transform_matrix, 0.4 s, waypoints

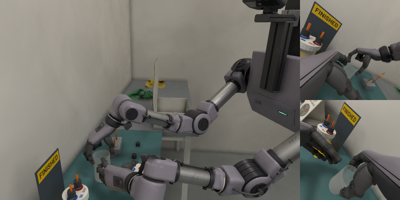R 722 -116 104, 0 0 -100, 99 14 0, 57, tips 15 5 125, 23 76 125, 5 77 126, -12 41 57, -27 39 53. L 660 -40 125, -23 -93 -28, -97 24 0, 96, tips 15 12 123, 26 -105 124, 5 -106 125, -16 -106 122, -40 -102 103. Base. Camera 732 624 594, -25 -91 -33, -96 27 0
right matrix: -0.145 0.989 0.002 0.722 0.989 0.145 0.001 -0.116 0.001 0.002 -1.000 0.104; gripper: 0.057; thumb: 0.015 0.005 0.125; index: 0.023 0.076 0.125; middle: 0.005 0.077 0.126; ring: -0.012 0.041 0.057; little: -0.027 0.039 0.053
left matrix: -0.067 -0.971 -0.229 0.660 -0.268 0.239 -0.933 -0.040 0.961 -0.001 -0.277 0.125; gripper: 0.096; thumb: 0.015 0.012 0.123; index: 0.026 -0.105 0.124; middle: 0.005 -0.106 0.125; ring: -0.016 -0.106 0.122; little: -0.040 -0.102 0.103
base: 0.000 0.000 0.000

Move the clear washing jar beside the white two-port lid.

right matrix: -0.145 0.989 0.001 0.685 0.989 0.145 0.001 -0.160 0.001 0.001 -1.000 0.119; gripper: 0.043; thumb: 0.015 0.017 0.125; index: 0.022 0.070 0.124; middle: 0.005 0.071 0.124; ring: -0.011 0.041 0.057; little: -0.027 0.040 0.051
left matrix: -0.068 -0.971 -0.228 0.661 -0.268 0.238 -0.933 -0.041 0.961 -0.002 -0.277 0.125
